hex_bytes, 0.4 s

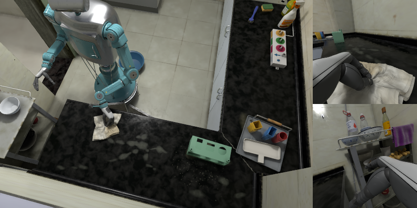R -825 1314 741, 38 47 -80, -82 -23 -53, 96, tips 15 -12 123, 21 106 124, 4 106 125. L -370 1427 475, -21 77 -60, -89 11 44, 0, tips 17 -32 124, 21 -46 124, 3 -47 123. Base. Camera 1449, -1 91 41, 100 1 0

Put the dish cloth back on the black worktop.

8008008008008008000008008008008008008008008008008CEB9982B7548138D0FFF800800800800800800800800800800800800
